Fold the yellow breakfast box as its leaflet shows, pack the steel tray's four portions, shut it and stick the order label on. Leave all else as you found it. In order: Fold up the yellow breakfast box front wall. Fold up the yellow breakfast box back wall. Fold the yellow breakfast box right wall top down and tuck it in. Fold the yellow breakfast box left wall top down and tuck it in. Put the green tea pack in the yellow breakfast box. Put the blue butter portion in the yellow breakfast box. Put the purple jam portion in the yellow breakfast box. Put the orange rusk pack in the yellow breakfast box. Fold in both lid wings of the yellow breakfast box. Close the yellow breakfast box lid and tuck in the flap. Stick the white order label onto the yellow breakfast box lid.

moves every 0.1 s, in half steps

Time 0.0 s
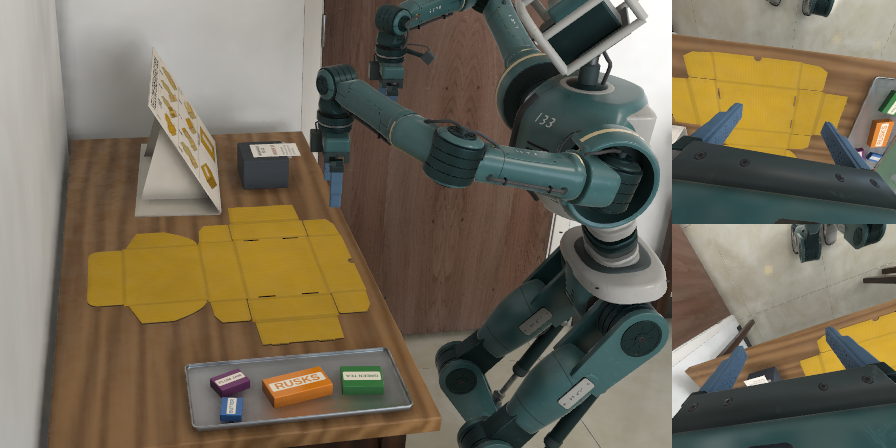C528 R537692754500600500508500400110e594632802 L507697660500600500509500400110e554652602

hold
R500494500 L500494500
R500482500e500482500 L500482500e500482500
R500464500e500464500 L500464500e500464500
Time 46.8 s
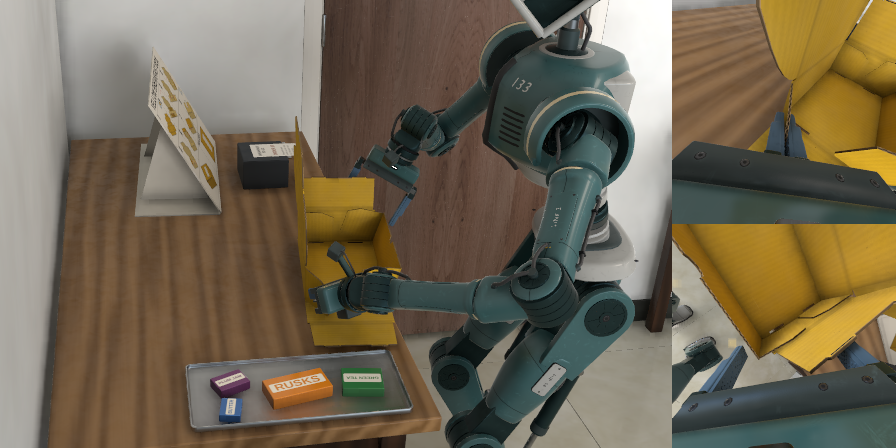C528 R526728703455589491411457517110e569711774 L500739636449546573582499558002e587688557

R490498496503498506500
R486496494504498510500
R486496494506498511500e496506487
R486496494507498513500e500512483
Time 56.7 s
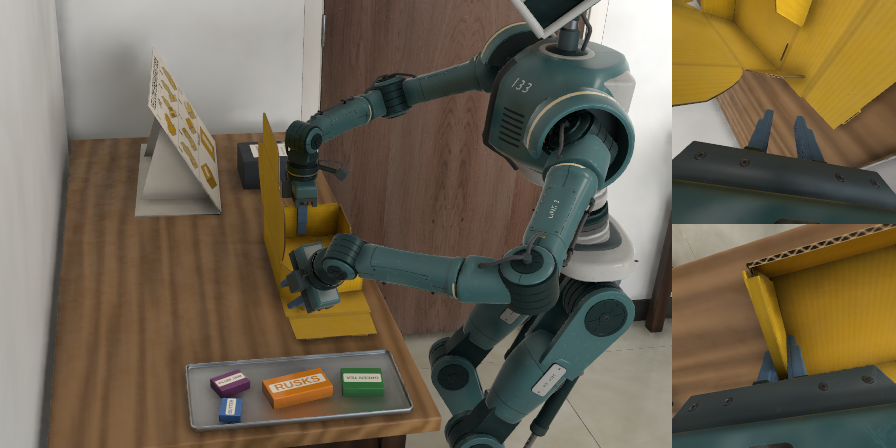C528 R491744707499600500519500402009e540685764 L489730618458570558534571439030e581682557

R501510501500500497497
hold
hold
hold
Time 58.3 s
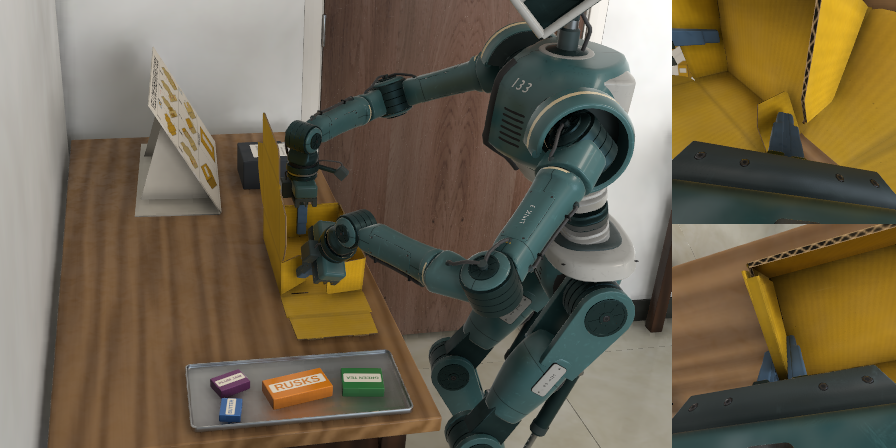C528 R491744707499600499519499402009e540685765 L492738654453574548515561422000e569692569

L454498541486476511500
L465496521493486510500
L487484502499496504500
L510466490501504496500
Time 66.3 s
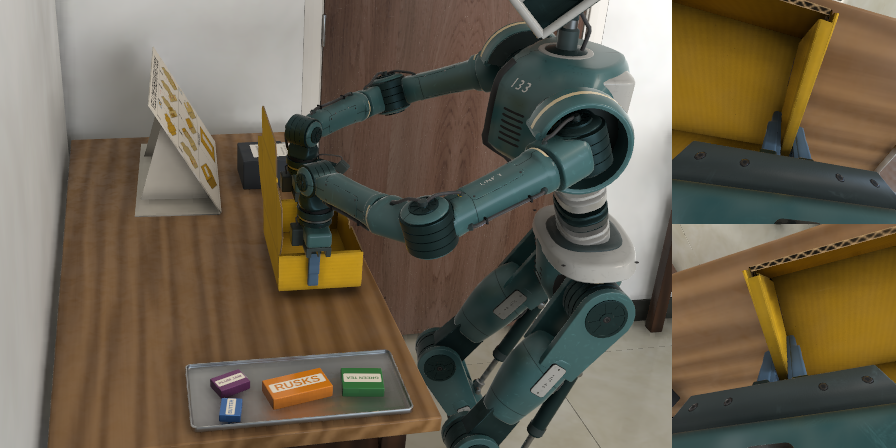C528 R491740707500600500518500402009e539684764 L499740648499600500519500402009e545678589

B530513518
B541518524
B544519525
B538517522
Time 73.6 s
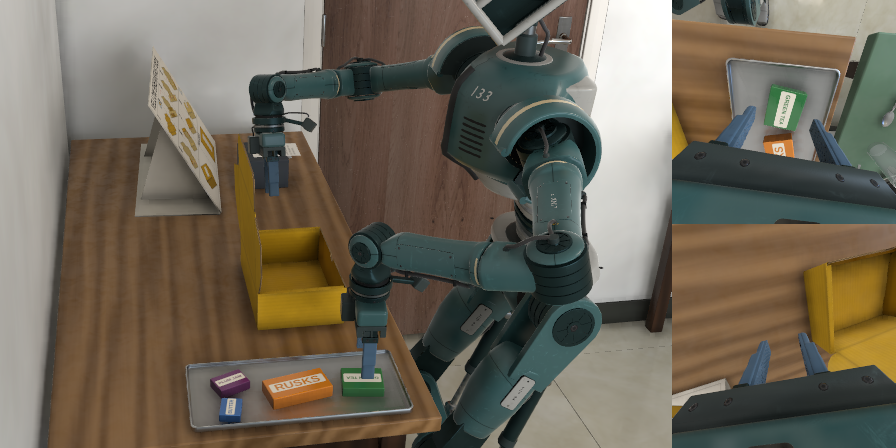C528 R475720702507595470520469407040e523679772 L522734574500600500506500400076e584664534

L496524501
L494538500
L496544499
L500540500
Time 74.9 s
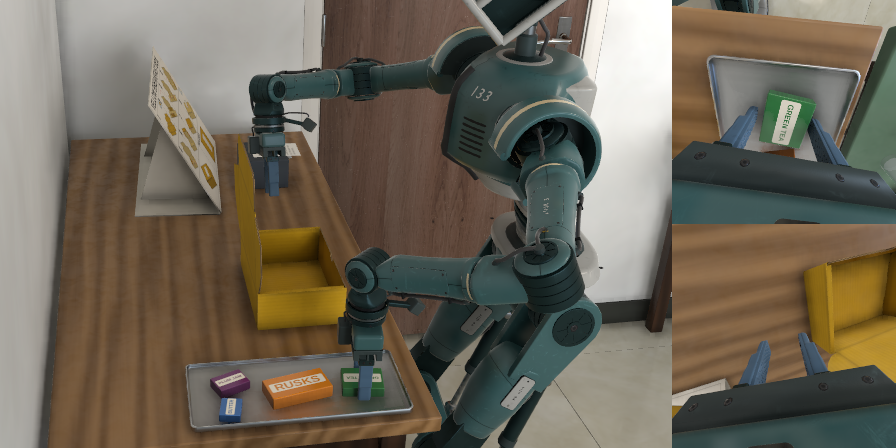C528 R475720702507595470520469407040e523679772 L522745574500600500506500400071e581667535

L500500500500500500497
hold
L500500500500500500497
hold
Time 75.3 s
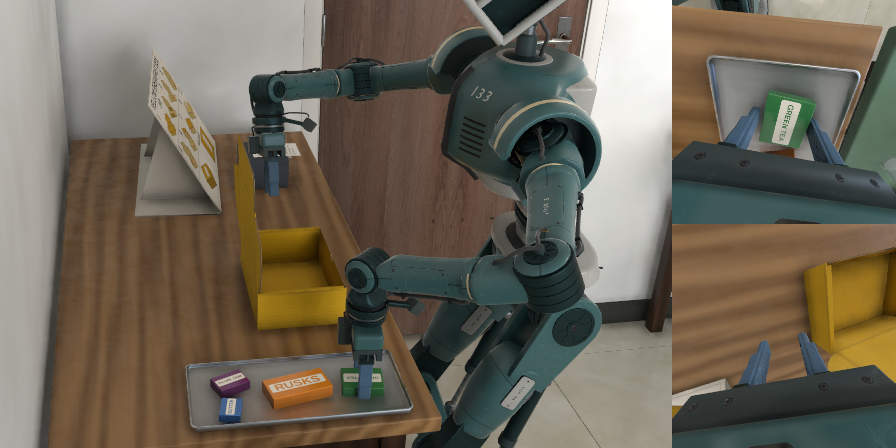C528 R475720702507595470520469407040e523679772 L522745574500600500506500400065e581667535

L500500500500500500497
hold
L500500500500500500497
hold
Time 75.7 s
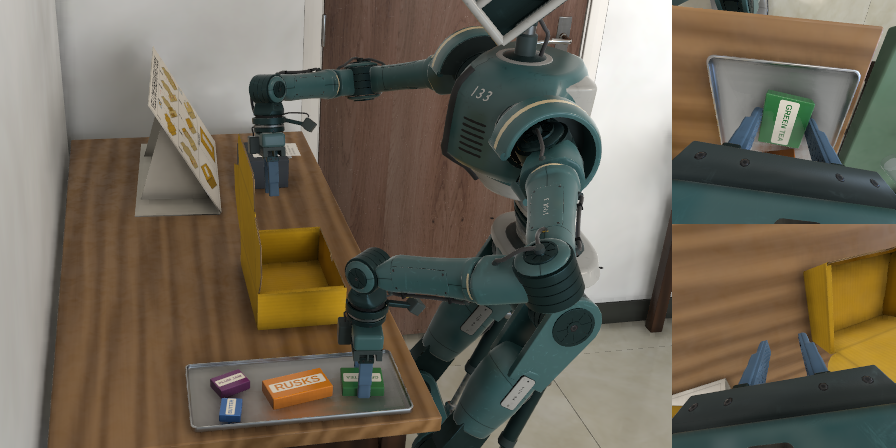C528 R475720702507595470520469407040e523679772 L522745574500600500506500400059e581667535

L500500500500500500497
hold
hold
L500500500500500500497
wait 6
L500490500
L499472499
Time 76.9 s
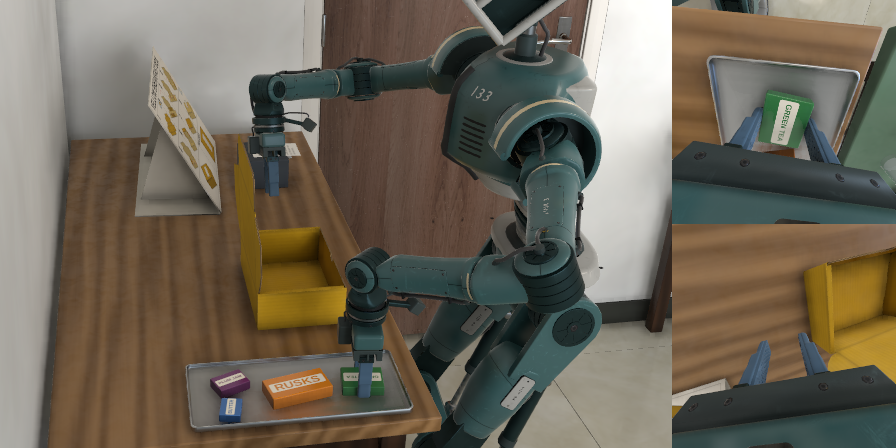C528 R475720702507595470520469407040e523679772 L522745574500600500506500400057e582667535

L497446500
L500422503
L490414521
L476424550500498500500
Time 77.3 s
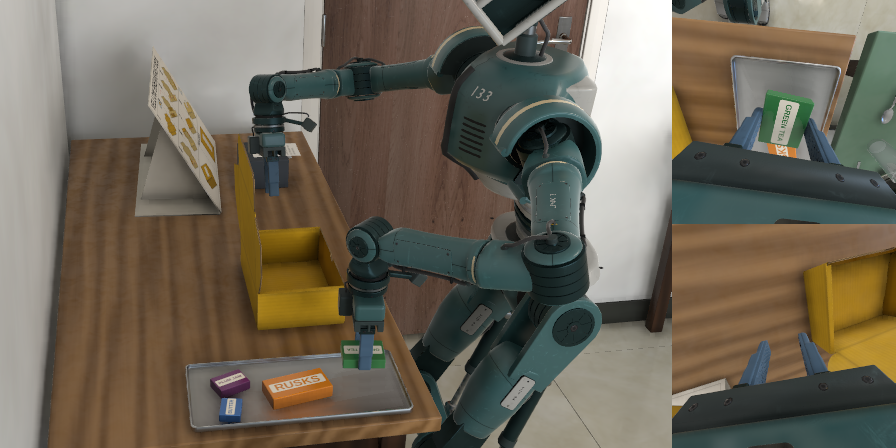C528 R475720702507595470520469407040e523679772 L521730576500600500506500400057e582664534

L462448575500496500500e425504519
L454478592500494500500
L450496599501494499500
L450500602501494499500
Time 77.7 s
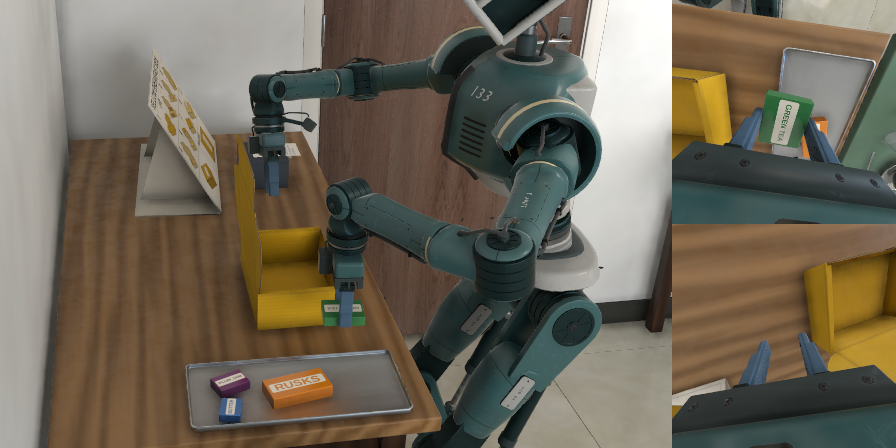C528 R475720702507595470520469407040e523679772 L511723594500600500510500400057e563667540

L450500602500496500500
L448500604499496501500
L448500604500494500500
L450500602501494501500
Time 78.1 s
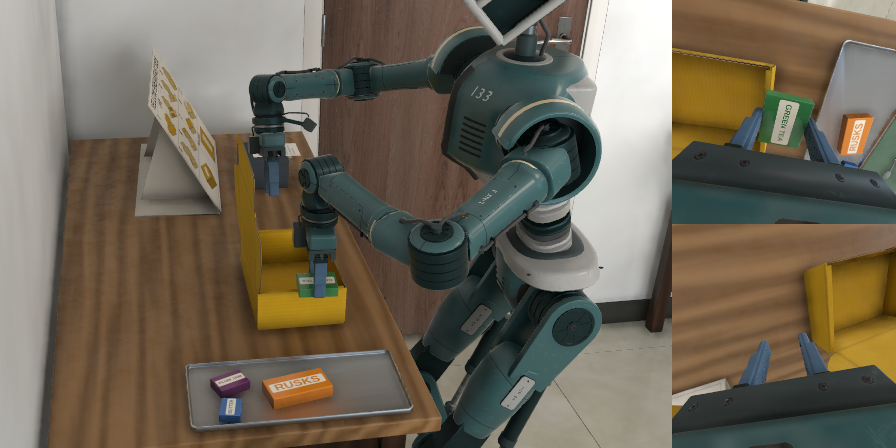C528 R475720702507595470520470407040e523679772 L500723617501600500514500401057e543671555

L450500602501494501500
L450500602
L450500602501496501500
L450500602501494501500
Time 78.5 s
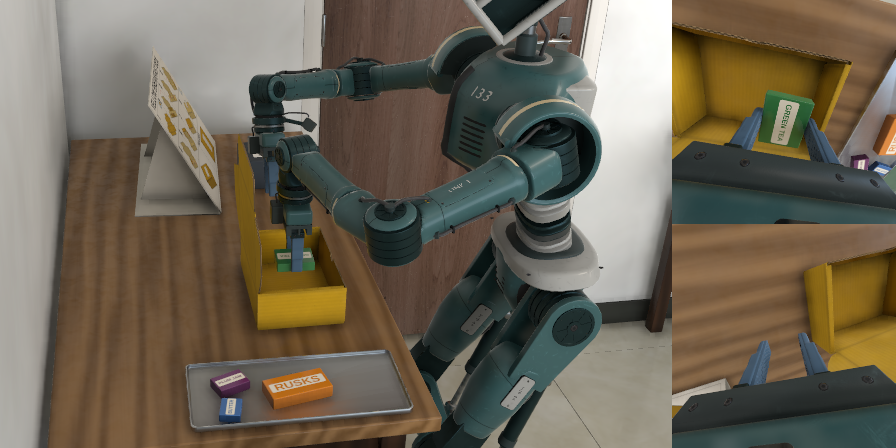C528 R475720702507595470520470407040e523679772 L490723636501600500517500401057e528672575

L453498597500494500500
L457498587499496501500
L465500567500496503500
L478500543
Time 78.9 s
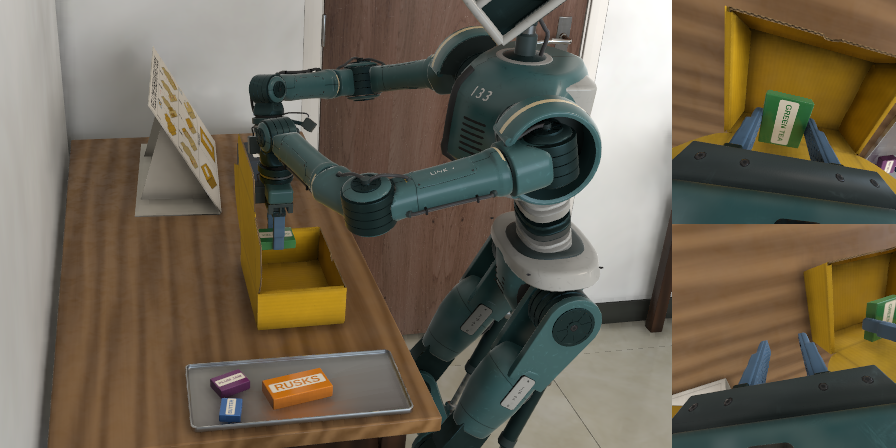C528 R475720702507595470520469407040e523679772 L480723657500600500521500402057e521671594

L486500523
L494500509
L499500501
hold
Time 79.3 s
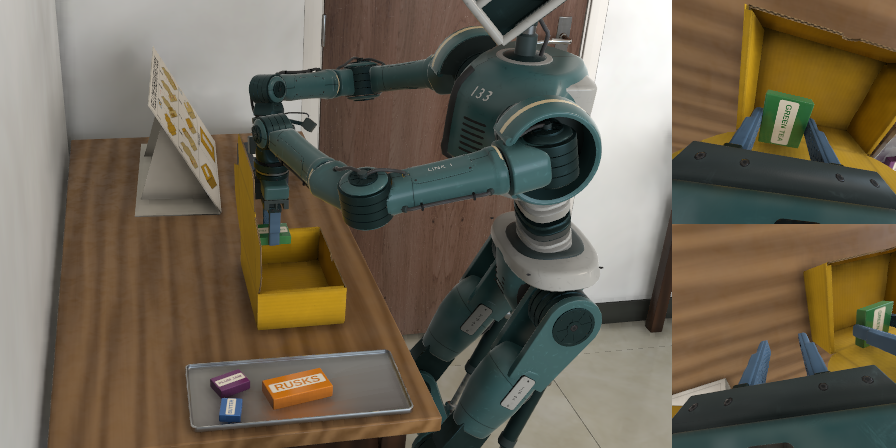C528 R475720702507595470520469407040e523679772 L478723660500600500522500402057e520671598

hold
L501518504500502500500
L501538507
L501560507500502500500
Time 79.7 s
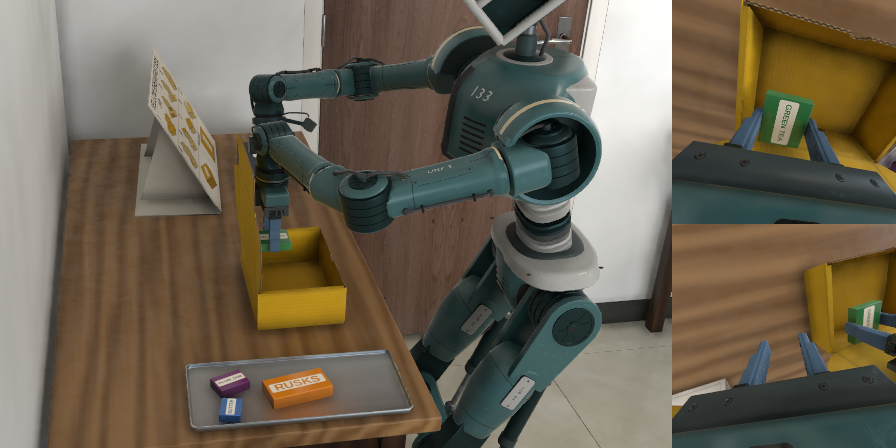C528 R475720702507595470520469407040e523679772 L478728661500600500521500402057e520672599

L500572503
L500572500
L500562500
L500544500
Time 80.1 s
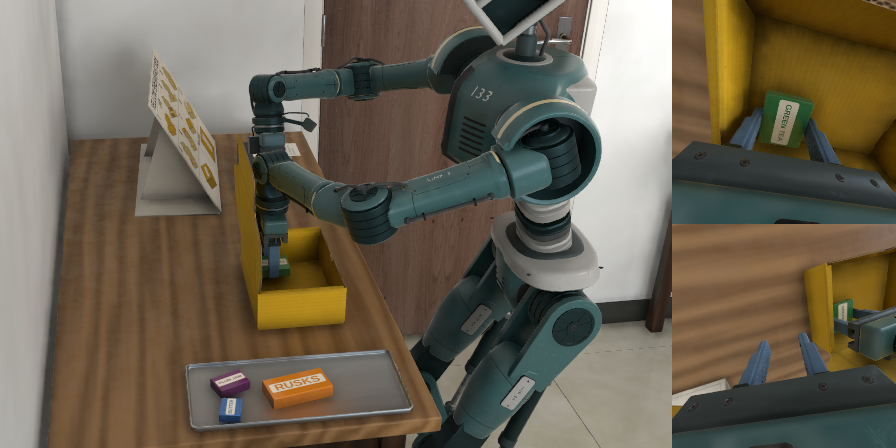C528 R475720702507595470520469407040e523679772 L478741662500600500520500402057e522679601

L500528500
L500514500
hold
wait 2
L500498500500500500511
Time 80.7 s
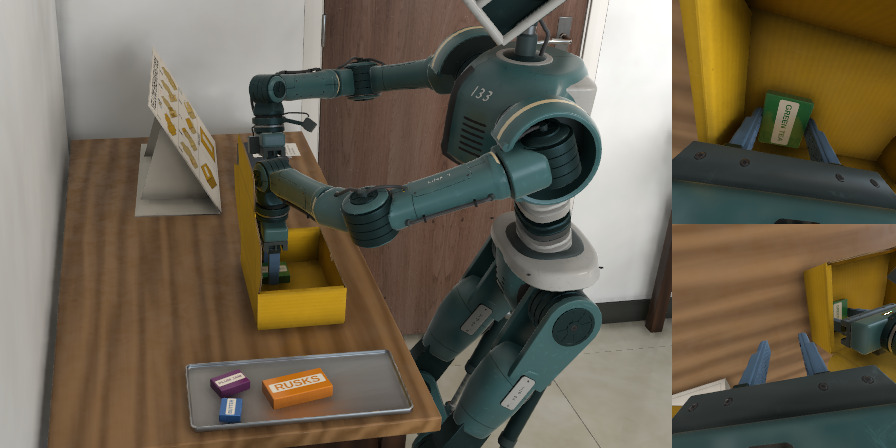C528 R475720702507595470520469407040e523679772 L478745662500600500520500402057e523681601

hold
hold
hold
hold
hold
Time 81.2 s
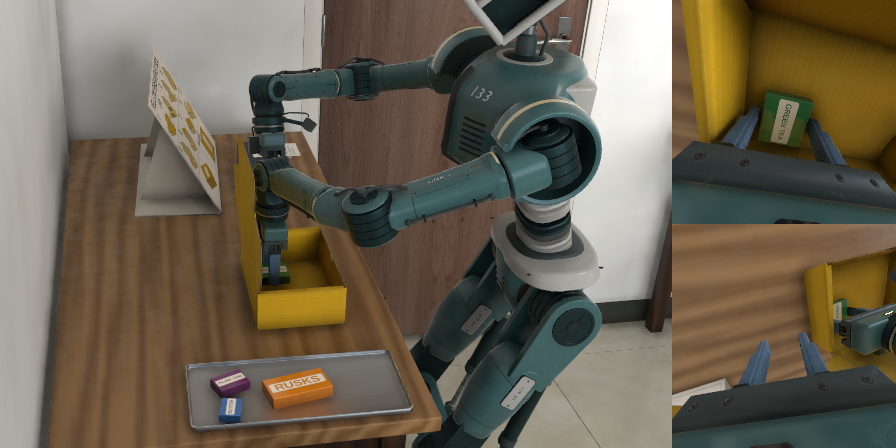C528 R475720702507595470520469407040e523679772 L478745662500600500520500402068e522680601

L500490500
L500474500
L500448500
L500424500
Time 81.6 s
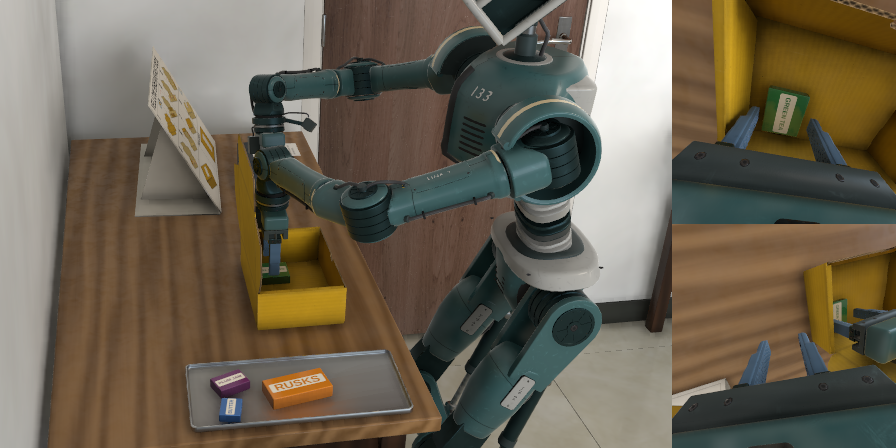C528 R475720702507595470520469407040e523679772 L478737662500600500520500402068e522678600

L501408493
L506402483500498500500
L517422457501494499500
L529462425501490499500
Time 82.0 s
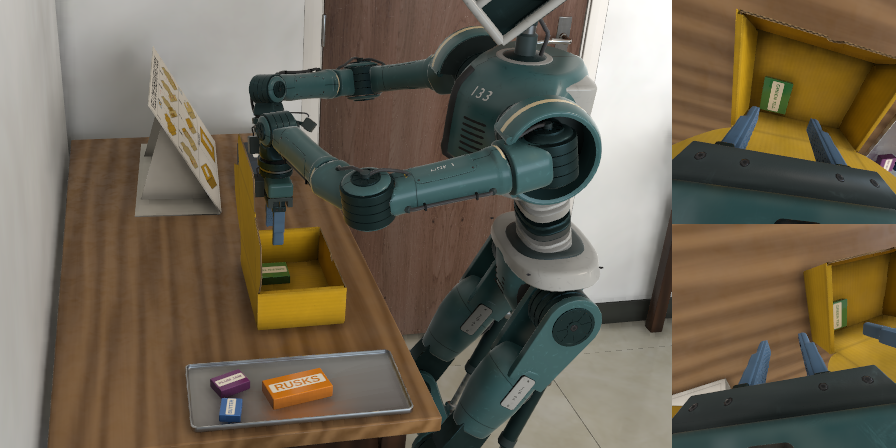C528 R475720702507595470520469407040e523679772 L481719655499600501523501403068e520669593

L537492399499488499500e532510402
L540502394499488499500
L540504396500488500500
L540502396501488499500
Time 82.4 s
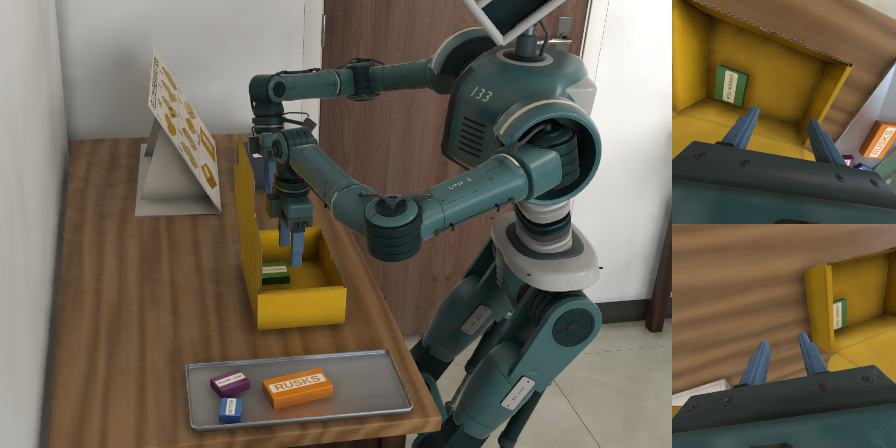C528 R475720702507595470520469407040e523679772 L490719632499600501532501405068e529670572

L540502396500488497500
L539502395499486499500
L539500395499486499500
L540500396499488499500
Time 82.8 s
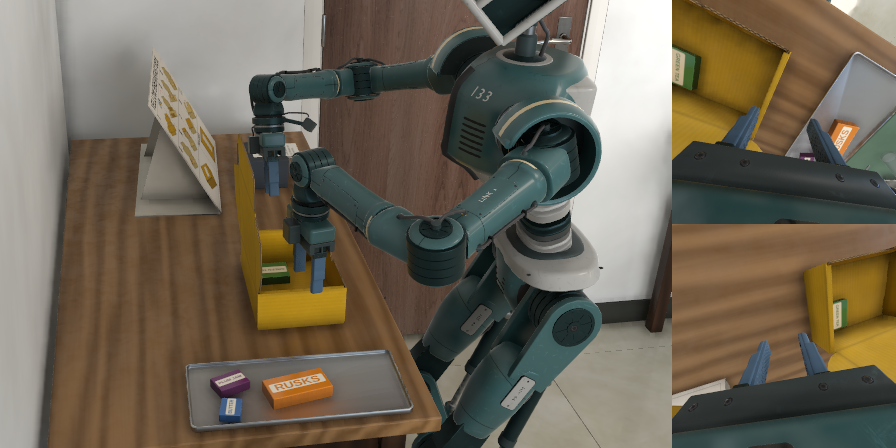C528 R475720702507595470520469407040e523679772 L498719610500600500541501409068e544669553

L536502395499486499500
L529502394500482500500
L513504392500474500500
L494508393500462500500
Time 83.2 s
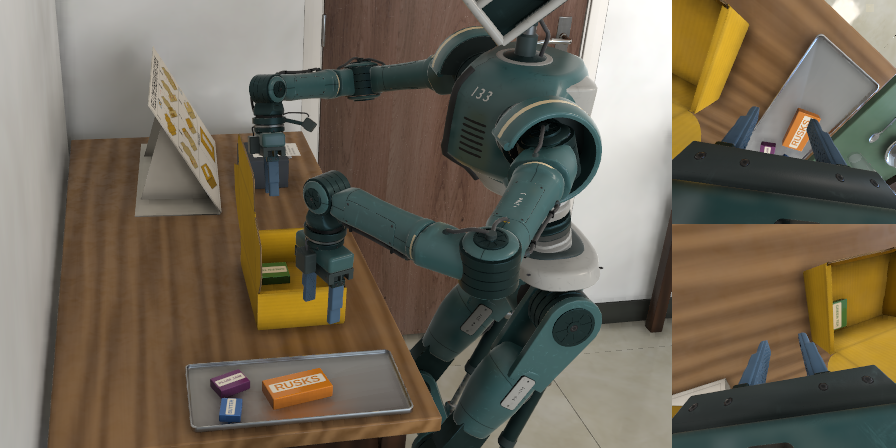C528 R475720702507595470520469407040e523679772 L503720586499600501556501417068e562667541

L468510398499450499500
L444512408499442499500
L424512420500436500500
L413514431500434500500
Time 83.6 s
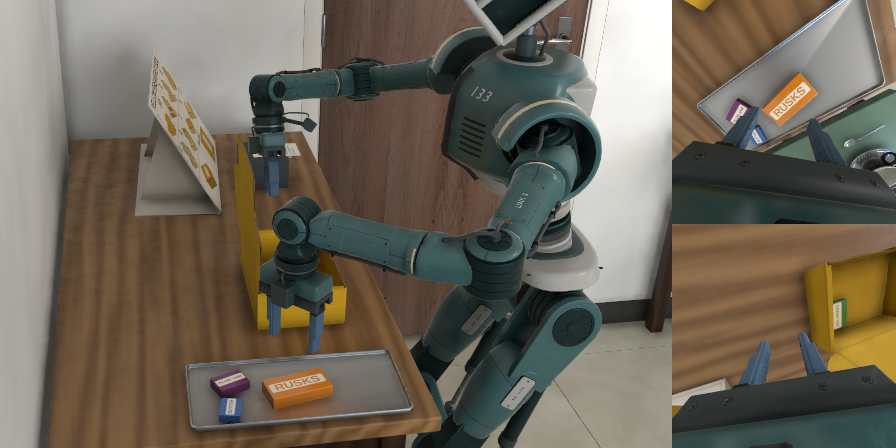C528 R475720702507595470520469407040e523679772 L491722567500600501586500449068e563667540

L408514437500432500500
L405514440499432501500
L418522450499440501500
L439540465497456500500
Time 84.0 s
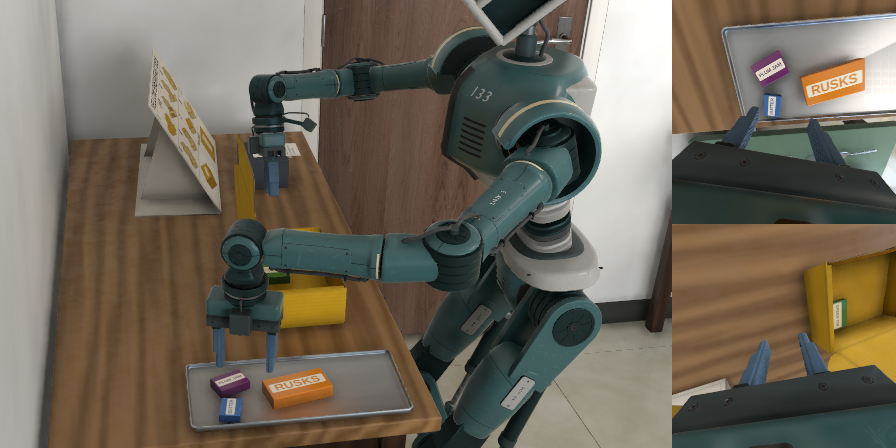C528 R475720702507595470520469407040e523679772 L473727555501600501600500493068e549669549

L463546480497474500500
L483538494
L494524500
L500512500
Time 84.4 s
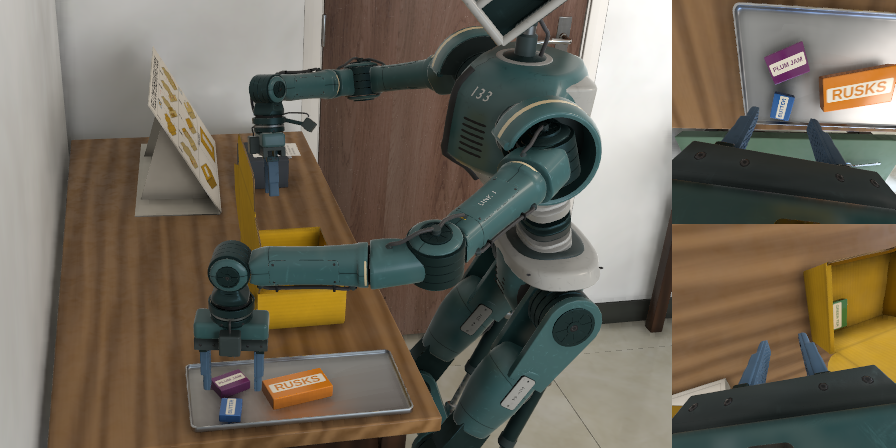C528 R475720702507595470520469407040e523679772 L470734553501600501600499501068e544672554

hold
hold
hold
L496516501500500500497
L493532501
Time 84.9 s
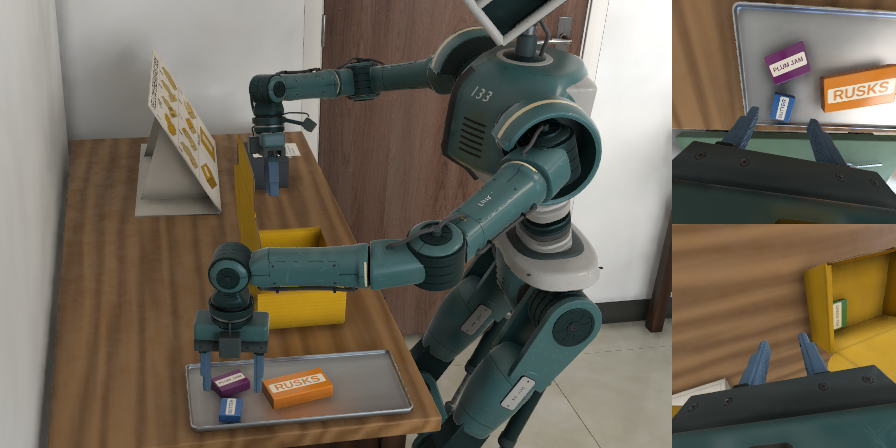C528 R475720702507595470520469407040e523679772 L469735553500600500600500501067e544672554

L496544501
L499544499499500501497
L500536500
L500522500500500500497
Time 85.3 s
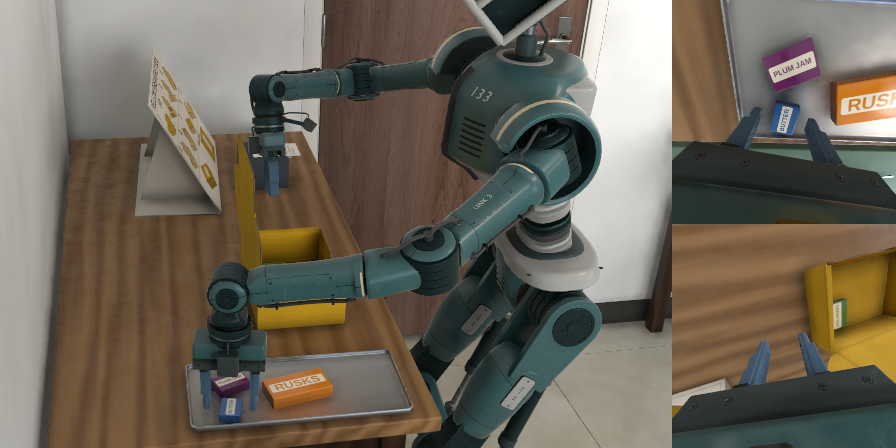C528 R475720702507595470520469407040e523679772 L469744553500600500600500501062e543676557

L500512500
L500504500501500501497
L500500500
L500498500500500500497
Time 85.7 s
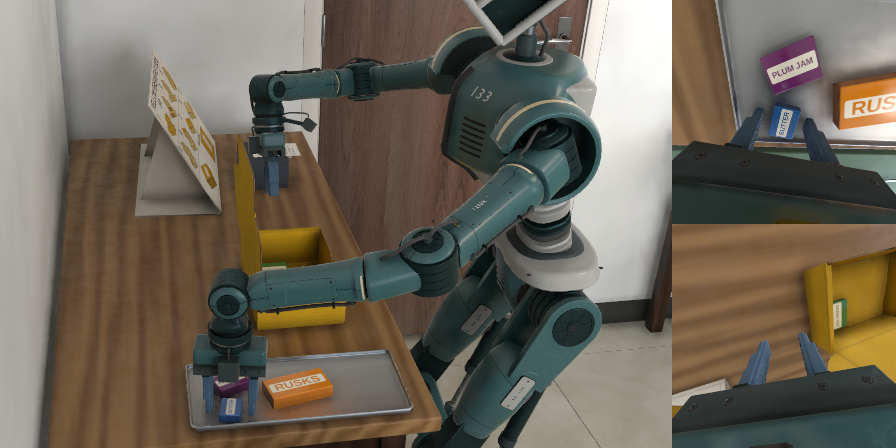C528 R475720702507595470520469407040e523679772 L469746553500600501600500501056e543676557

hold
L500500500500500500497
hold
L500500500500500500497
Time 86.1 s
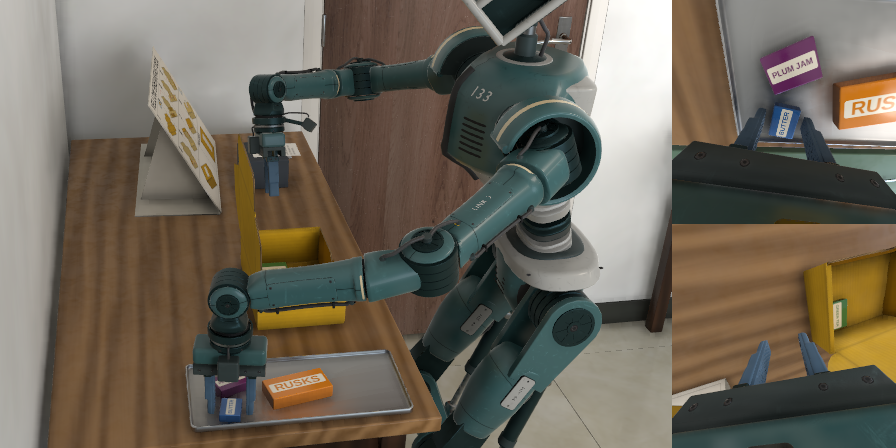C528 R475720702507595470520469407040e523679772 L469746553500600501600500501050e543676557

hold
L500500500500500500497
hold
L500500500500500500497
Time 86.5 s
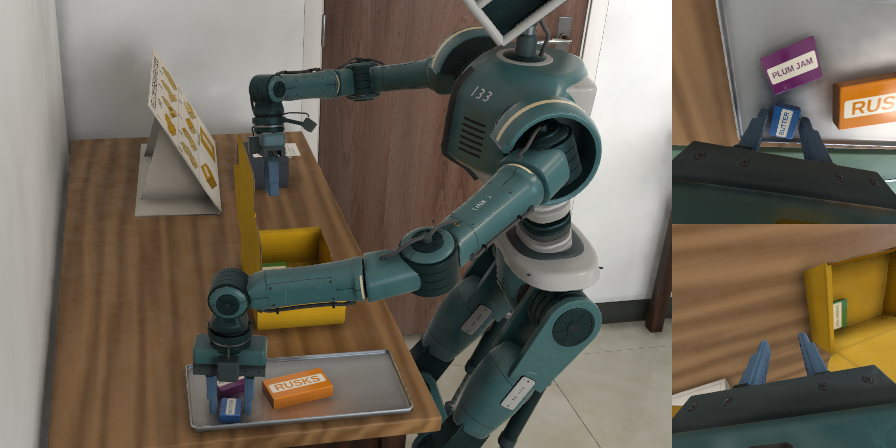C528 R475720702507595470520469407040e523679772 L469746553500600501600500501044e543676557

hold
L500500500500500500497
hold
L500500500500500500497
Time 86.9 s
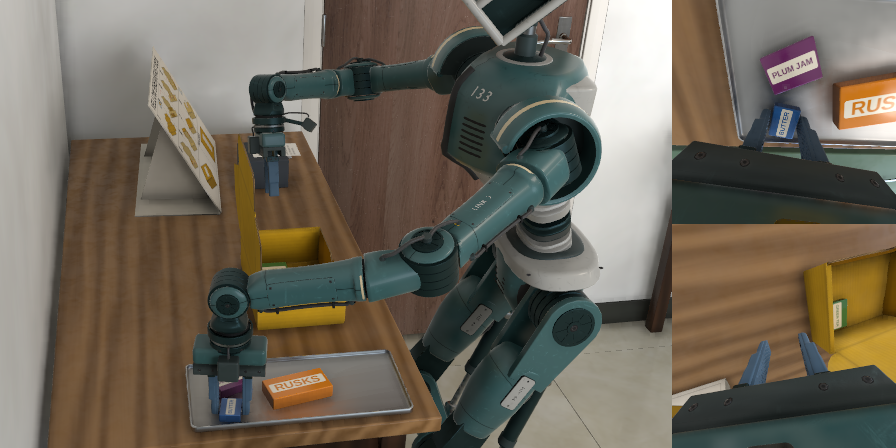C528 R475720702507595470520469407040e523679772 L469746553500600501600500501038e543676557

hold
L500500500500500500497
hold
hold
L500500500500500500497
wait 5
L500496500
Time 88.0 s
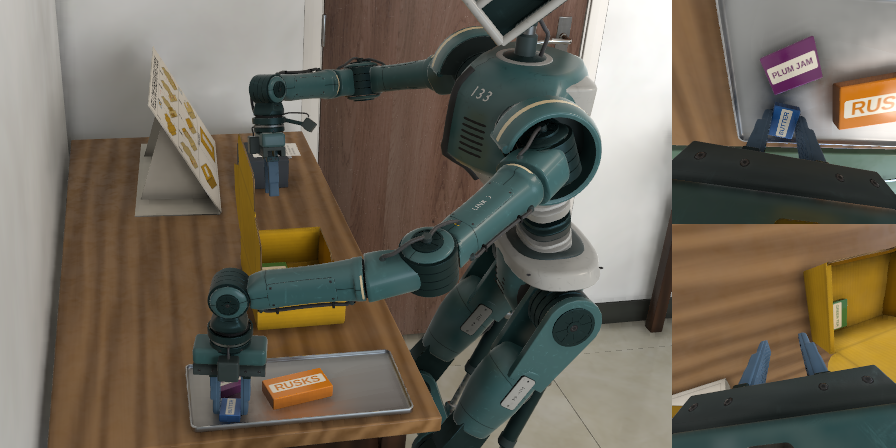C528 R475720702507595470520469407040e523679772 L469746553500600501600500501033e542676557

L500480500
L500458500
L501430501500502500500
L509410508500506500500
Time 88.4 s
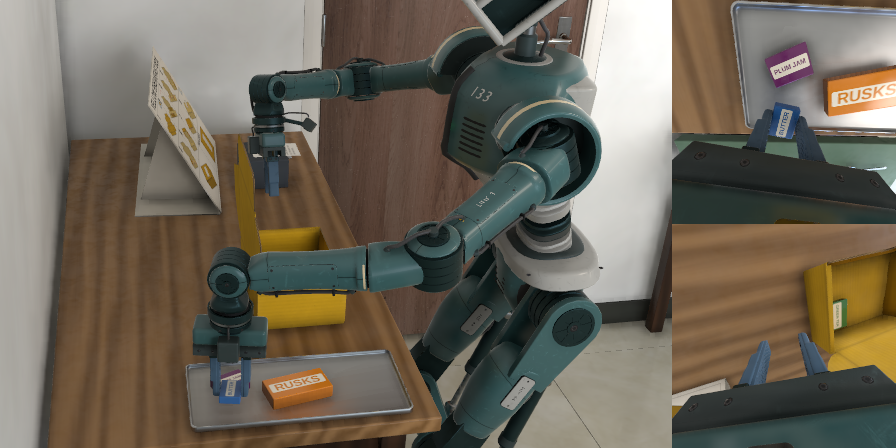C528 R475720702507595470520469407040e523679772 L469734554500600500600500499033e544673555

L531416531500524500500
L556438555500546500500
L573468572501560499500
L580490581501568499500
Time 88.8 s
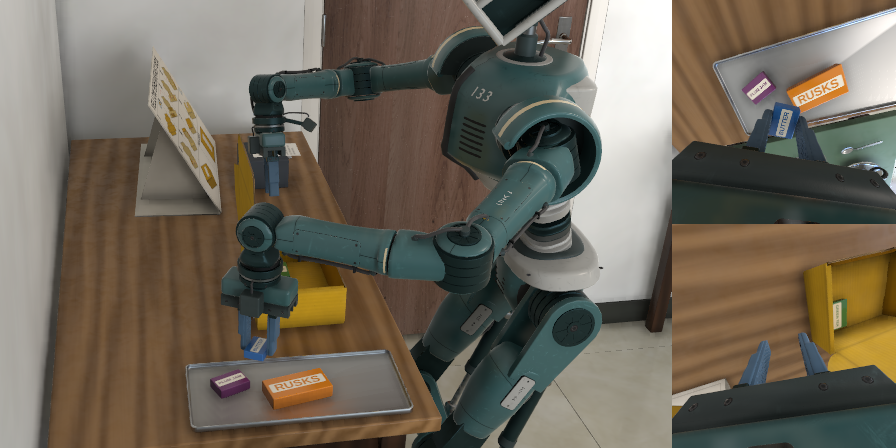C528 R475720702507595470520469407040e523679772 L479723564499600500596501471033e553668546

L583502587500570497500
L580504590501568499500
L569502596501562499500
L559502606501558499500
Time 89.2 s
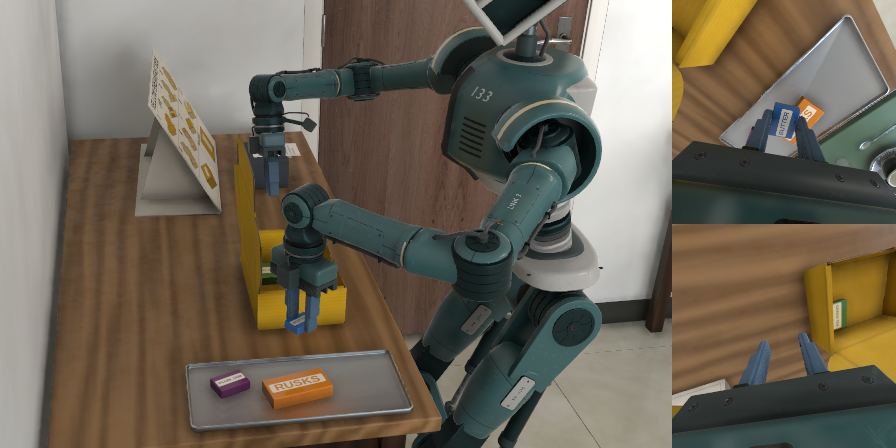C528 R475720702507595470520469407040e523679772 L495723583499600500571500429033e559668543

L540502613501548499500e468508521
L523502616501540499500e449510534
L508500617501530499500e434514550
L495500619500522500500e426516564
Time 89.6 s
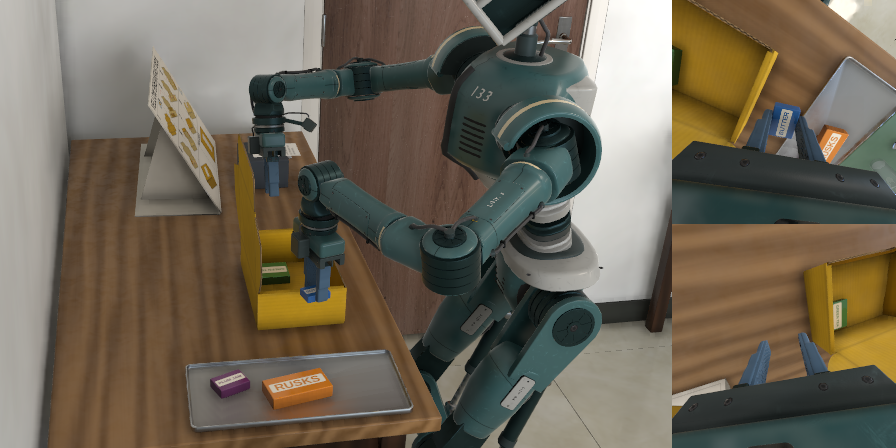C528 R475720702507595470520469407040e523679772 L501723611500600500544500410033e549671549

L488500617500516500500e424512574
L485500615500514500500
L484500616500514500500
L484500619503514500500
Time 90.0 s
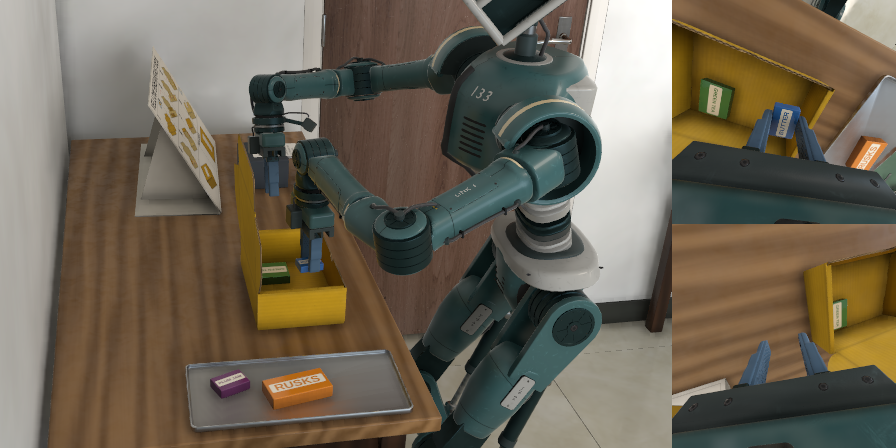C528 R475720702507595470520470407040e523679772 L497723636500600500534500406033e533673567

L484500616503514500500
L485500612500514500500
L487498605500514500500
L489498591501512501500
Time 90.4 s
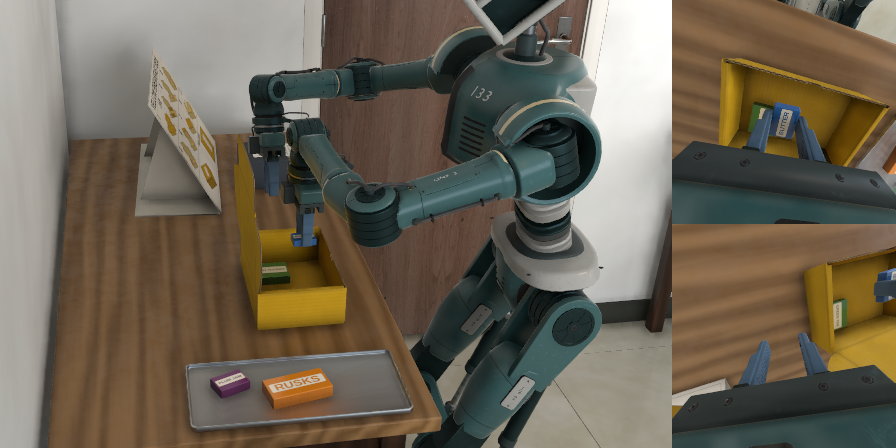C528 R475720702507595470520469407040e523679772 L494723660501600500524500403033e523673588

L492500565501508501500
L495500540501506501500
L497500520
hold
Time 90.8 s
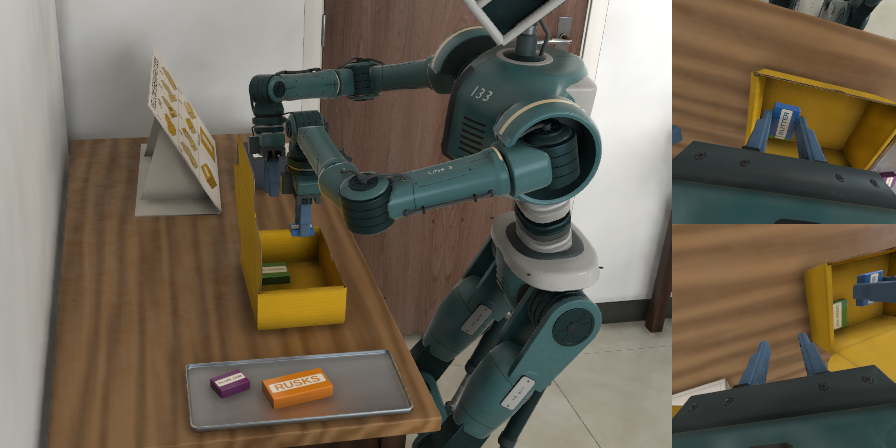C528 R475720702507595470520469407040e523679772 L493723668500600500520500402033e521673597

hold
hold
hold
L504516499
L508538497
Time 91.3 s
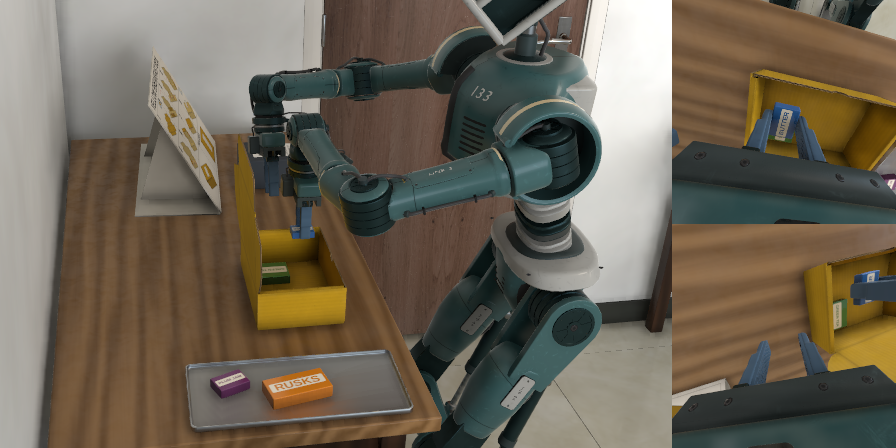C528 R475720702507595470520469407040e523679772 L494724668500600501520501402033e521673597

L507560499
L503572500
L500570500
L500562500
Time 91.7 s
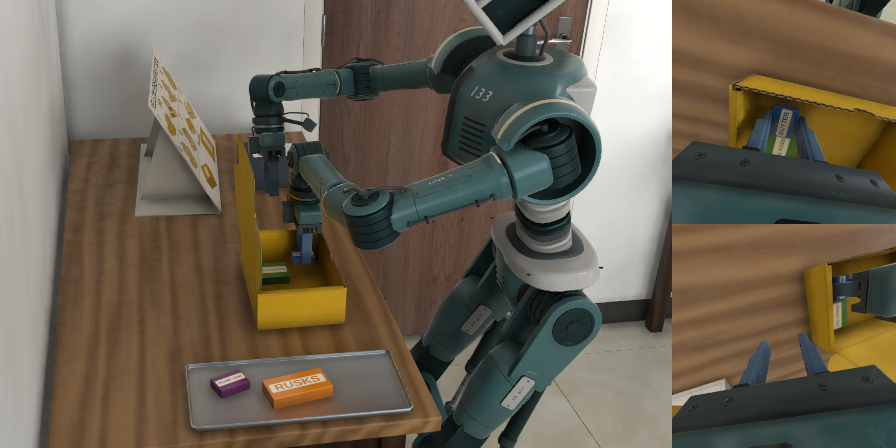C528 R475720702507595470520469407040e523679772 L494740667500600501520501402033e523680597

L501546501
L500528500
L500514500
hold
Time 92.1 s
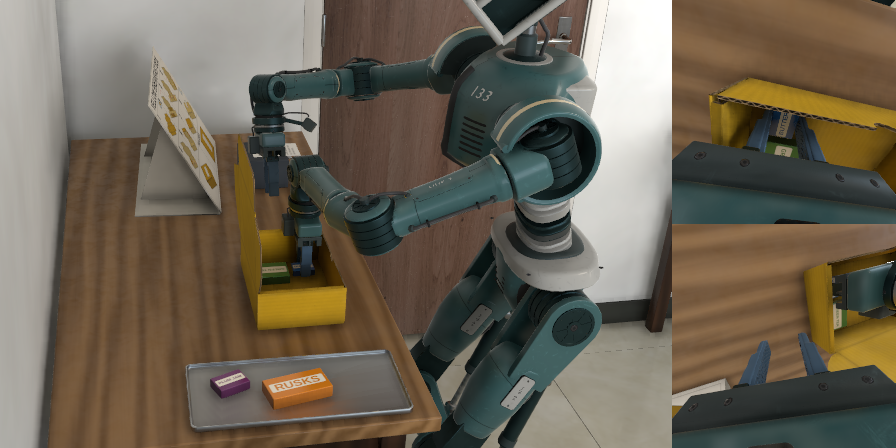C528 R475720702507595470520469407040e523679772 L494745667500600501520501402033e524683598

hold
hold
L500498500500500500511
hold
hold
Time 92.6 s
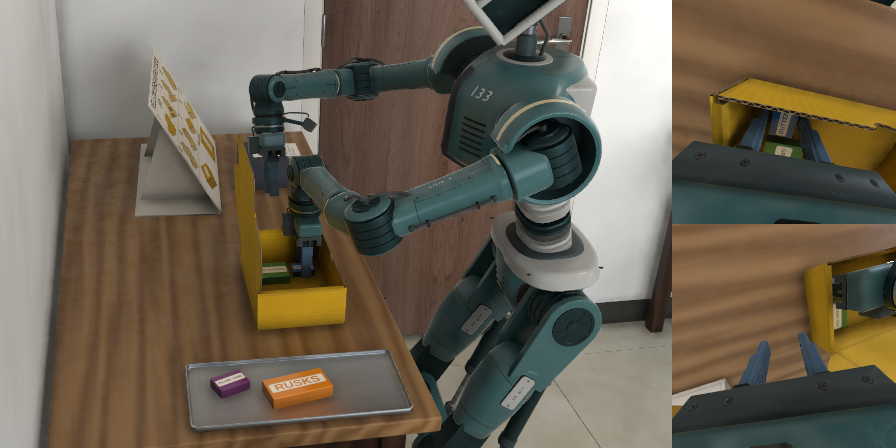C528 R475720702507595470520469407040e523679772 L495745668500600501520501402044e524683598

hold
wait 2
L500490500
L500472500
L500444500
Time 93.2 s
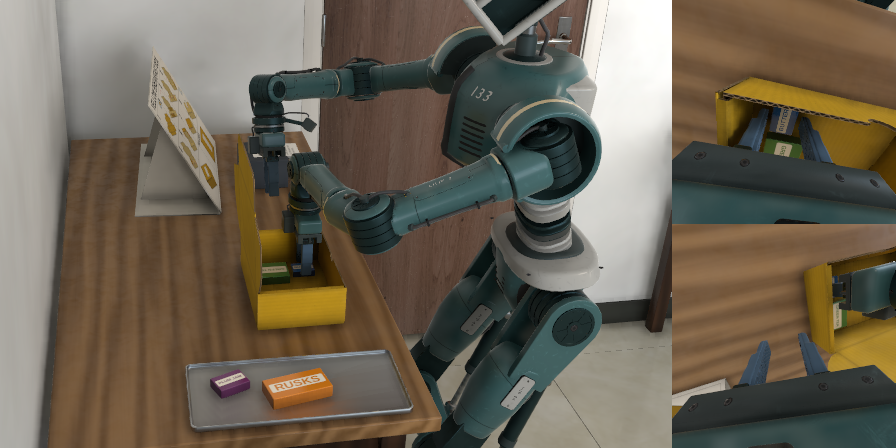C528 R475720702507595470520469407040e523679772 L495743668500600501520501402044e523681598

L500416500e489468494
L501402490e490464487
L505404472500498500500
L509430442
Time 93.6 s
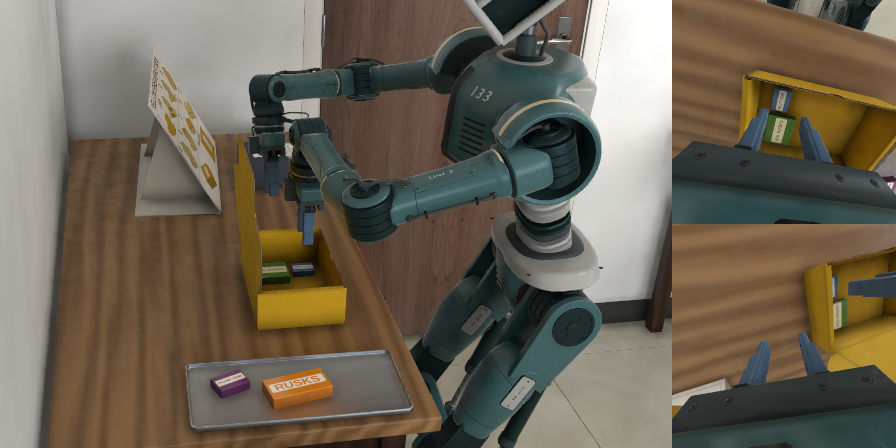C528 R475720702507595470520469407040e523679772 L495723665500600501521501402044e521674594

L515468408499496499500
L519494390499496499500
L522502384499496499500
L522502384
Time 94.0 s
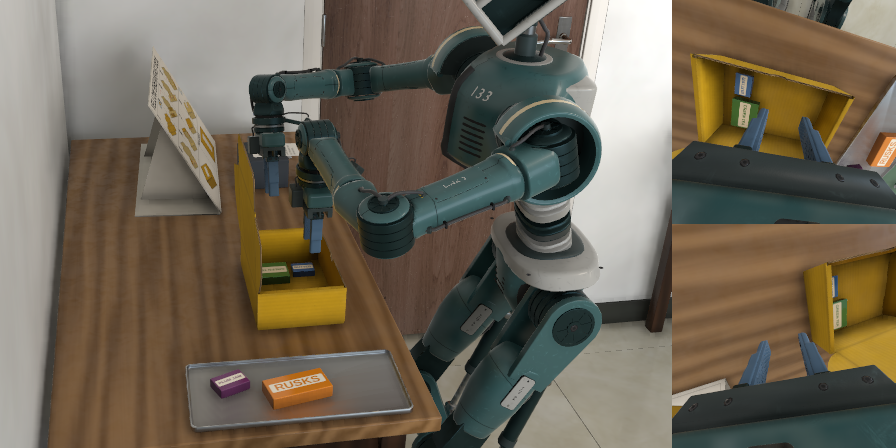C528 R475720702507595470520469407040e523679772 L499719643500600500523500403044e529671573

L520502385500496500500
L520502385500496500500
L522500384499496499500
L520500385499496499500
